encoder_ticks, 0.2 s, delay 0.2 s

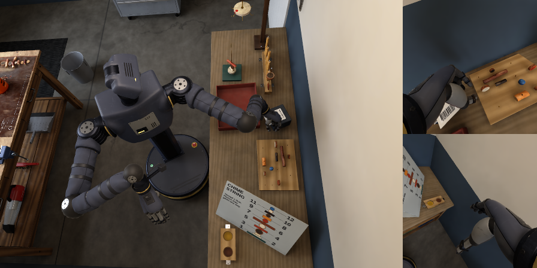R joints 93 31 -68 116 -115 105 -104, 497 -74 1262, 0 0 -100, 100 0 0, 96, tips 15 -12 123, 21 106 124, 4 106 125, -13 107 122, -28 104 102. L joints 90 31 134 105 -33 -69 -96, 309 612 919, 33 -19 -92, -49 -87 1, 11, tips 15 -28 124, 15 -66 125, 7 -43 74, -10 -40 66, -21 -39 59. Torso joints 820. Camera 783 125 2424, -39 7 -92, 43 90 -12
3111,2396,1279,3362,742,3242,864,96,15,-12,123,21,106,124,4,106,125,-13,107,122,-28,104,102,3068,2399,3573,3238,1675,1257,955,11,15,-28,124,15,-66,125,7,-43,74,-10,-40,66,-21,-39,59,820

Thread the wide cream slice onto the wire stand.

3109,2397,1279,3364,741,3241,864,96,15,-12,123,21,106,124,4,106,125,-13,107,122,-28,104,102,2941,2352,3606,3105,1736,1290,1015,11,15,-28,124,15,-66,126,7,-43,74,-10,-40,66,-21,-39,58,822
